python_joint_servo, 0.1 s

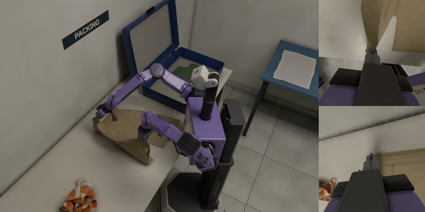R joints 118 28 51 81 -77 -56 100, 702 -186 121, 59 -2 -81, -41 -87 -28, 5. L joints 155 20 49 117 -19 -71 46, 391 53 189, 8 -5 -100, -58 -81 -1, 4. Torso joints 656. Base. Camera 425 1109 1535, -7 -71 -70, -100 5 5
right.servo_j([2.063, 0.497, 0.887, 1.412, -1.342, -0.971, 1.753])
right.gripper.move(0.005)
left.servo_j([2.713, 0.353, 0.849, 2.049, -0.324, -1.233, 0.796])
left.gripper.move(0.004)
torso.move(0.656)
base.move(0.000, 0.000, 0.000)

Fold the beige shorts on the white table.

right.servo_j([2.106, 0.591, 0.871, 1.506, -1.380, -0.943, 1.768])
right.gripper.move(0.004)
left.servo_j([2.728, 0.266, 0.930, 2.023, -0.261, -1.227, 0.860])
left.gripper.move(0.000)
